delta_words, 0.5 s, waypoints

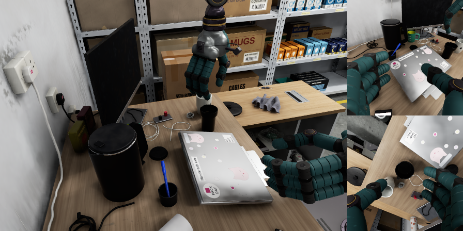R 133 456 899, -2 100 -1, -71 -2 -70, 99, tips 0 -65 232, 37 62 235, 0 62 235, -37 62 235. L 261 456 465, -83 34 43, 46 0 89, 88, tips 0 60 231, 37 -56 234, 0 -56 234, -37 -57 234. Camera 682, -2 55 83, 100 4 0

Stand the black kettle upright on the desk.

R up 24 tipright 1 close 1t500501500i500500500m500500500r500500500 L up 1 away 1 tipaway 0 open 1t500500500i500500500m500500500r500500500
